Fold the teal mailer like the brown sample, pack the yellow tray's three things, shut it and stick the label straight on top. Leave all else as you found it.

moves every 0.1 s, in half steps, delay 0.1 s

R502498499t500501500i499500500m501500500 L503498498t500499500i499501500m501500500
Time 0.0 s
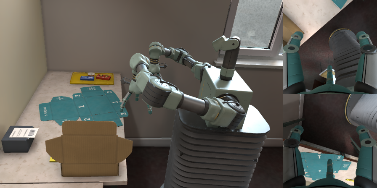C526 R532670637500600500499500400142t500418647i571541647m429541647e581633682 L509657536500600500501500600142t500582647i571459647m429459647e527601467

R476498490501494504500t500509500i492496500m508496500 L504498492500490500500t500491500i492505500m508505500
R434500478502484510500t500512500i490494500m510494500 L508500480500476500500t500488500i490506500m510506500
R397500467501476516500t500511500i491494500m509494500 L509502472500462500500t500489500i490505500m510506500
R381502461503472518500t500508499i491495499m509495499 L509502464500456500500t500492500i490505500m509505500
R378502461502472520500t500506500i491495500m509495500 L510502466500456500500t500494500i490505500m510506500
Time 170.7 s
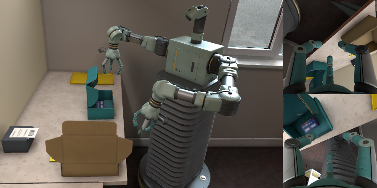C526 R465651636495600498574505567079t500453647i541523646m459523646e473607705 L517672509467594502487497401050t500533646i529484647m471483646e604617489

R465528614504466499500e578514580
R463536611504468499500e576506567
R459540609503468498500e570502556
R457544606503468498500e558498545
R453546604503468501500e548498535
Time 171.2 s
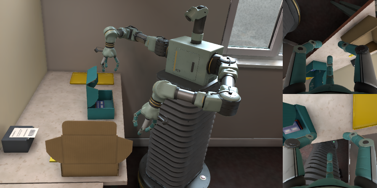C526 R456658661497600499555502583079t500453647i541523646m459523646e491610723 L517672509467594502487497401050t500533646i529484647m471483646e604617489

R449548601503468501500e536498524
R445548599503470501500e523498516
R440546595503470501500e509498506
R436546593503470501500e496498498
R432546591503470501500e484500491
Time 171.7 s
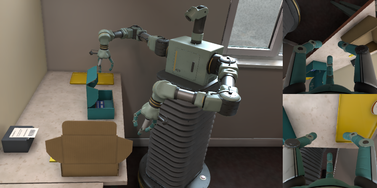C526 R444670684498600500533500594079t500453647i541523646m459523646e500610728 L517672509467594502487497401050t500533646i529484647m471483646e604617489

R431544590503470501500e474502487
R429542591504470499500e464502479
R429540591504470499500e456502472
R429536593503468501500e452506463
R431534594503468501500e447512459
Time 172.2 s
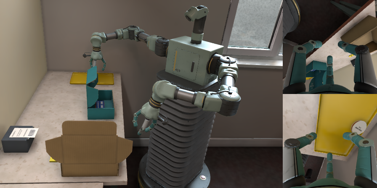C526 R428680705500600502511498599079t500453647i541523646m459523646e495610725 L516672509467594502487497401050t500533646i529484647m471483646e604617489

R436532598503468501500
R444528595503470501500
R463516569503478501500
R483504536
hold
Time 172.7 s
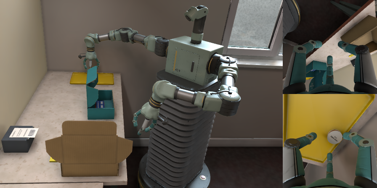C526 R414688726500600503487497599079t500453647i541523646m459523646e482612715 L516672509467594502487497401050t500533646i529484647m471483646e604617489

hold
hold
hold
hold
R503522501i500500501m501500501
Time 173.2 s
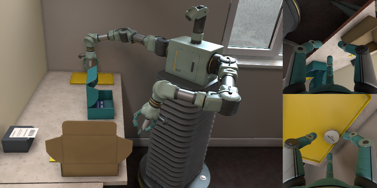C526 R413688727500600504486496599079t500453647i541523646m459523646e482612715 L517672509467594502487497401050t500533646i529484647m471483646e604617489

R504544499
R504550499m501500500
R502540499i499500500
R503532501
R503526501t500503500i497499500m502499500
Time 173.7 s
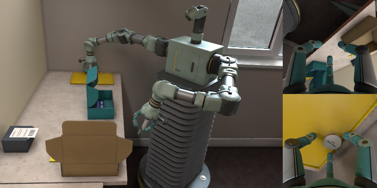C526 R413697727500600504486496599078t500453647i541523647m460523647e479613712 L516672509467594502487497401050t500533646i529484647m471483646e604617489

R504516502t500504500i495497500m505497500
R503504505t500503500i497498500m503498500
R503498505t500503500i497498500m503498500
R503498508t500507499i492496498m507496499
R502498506t500511498i488493497m512493497
